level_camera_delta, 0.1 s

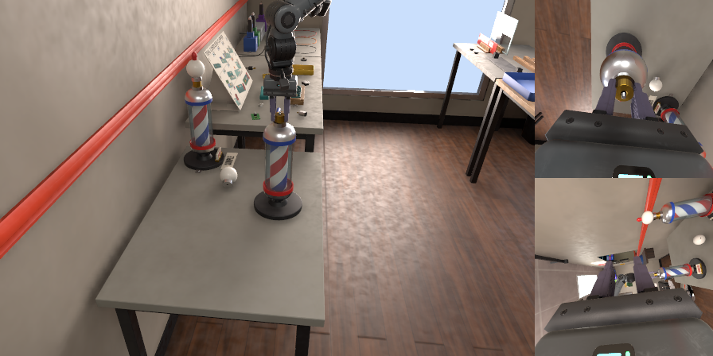R 61 295 1747, -66 0 -75, 0 100 0, 34. L 40 484 1111, 0 100 0, -99 0 11, 29. Base. Camera 822, 0 54 84, 100 0 0

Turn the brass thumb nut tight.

R500500500 L501500499500552500497 B500500500
